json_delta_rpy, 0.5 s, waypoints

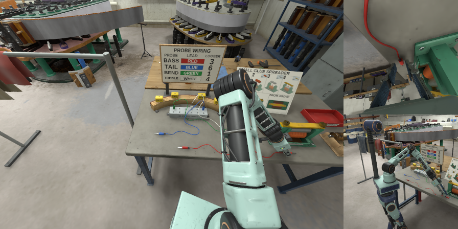R 530 -322 41, 21 -68 -70, 95 31 -1, 32. Base. Camera -6 163 711, 62 24 -74, 35 -94 0

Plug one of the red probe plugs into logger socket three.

{"arm": {"position": {"x": 6.1, "y": -18.3, "z": -17.0}, "rotation": {"roll": 0.0, "pitch": 0.0, "yaw": -0.5}}, "base": {"forward": -0.1, "left": -0.1, "turn_left": 0.0}}
